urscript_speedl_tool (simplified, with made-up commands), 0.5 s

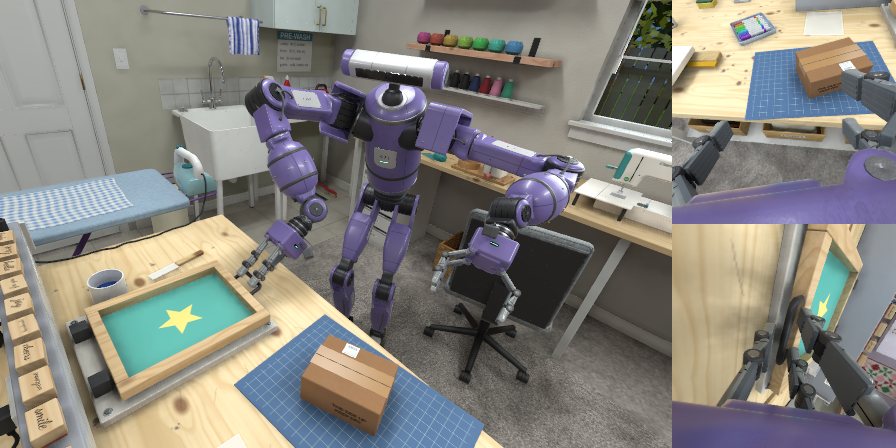R -168 601 730, -59 58 -57, -42 -82 -40, 23. L 310 473 536, -49 57 -66, -83 -7 55, 128. Camera 627, 5 50 87, 100 -9 0

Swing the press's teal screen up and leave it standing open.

right: speedl(in_tool([0.000, 0.000, 0.000, 0.00, 0.00, 0.00]), a=5)
right: rq_move(255)
left: speedl(in_tool([0.000, 0.000, 0.000, 0.00, 0.00, 0.00]), a=5)
left: rq_move(0)
